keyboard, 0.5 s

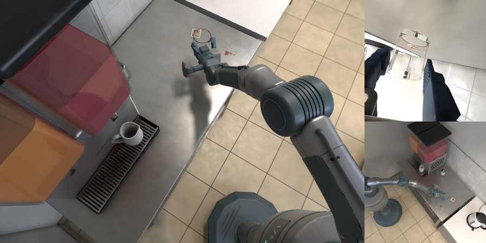R 50 778 649, -30 41 86, -94 0 -33, 74. Camera 842, -1 94 35, 100 1 0

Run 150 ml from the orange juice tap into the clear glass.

> d1 z16
